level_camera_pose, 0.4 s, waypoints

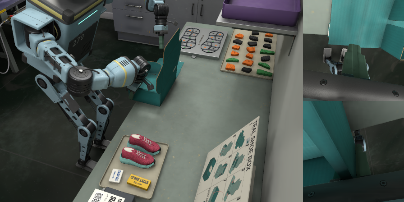R -129 927 1123, -28 95 12, -39 0 -92, 9. L 33 856 1489, -1 89 -45, -38 -42 -83, 0. Base. Camera 1751, -2 65 76, 100 3 0
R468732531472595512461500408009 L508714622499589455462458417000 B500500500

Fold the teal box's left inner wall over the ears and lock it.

R467733530469594514460500408005 L509719627496588453463455419000
